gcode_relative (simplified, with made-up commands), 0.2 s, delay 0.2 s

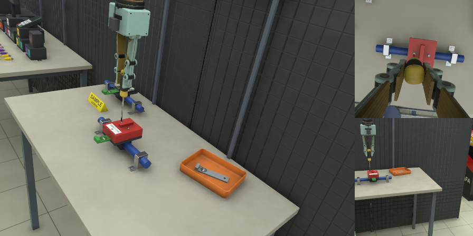R 925 -164 274, 0 0 -100, 12 -99 0, 32. Base. Camera 526 -1027 651, 54 70 -47, 83 -53 16

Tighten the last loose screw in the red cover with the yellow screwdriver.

G91 G1 X0.5 Y-0.1 Z0.1 A0.1 B0.1 C17.8 S22.7
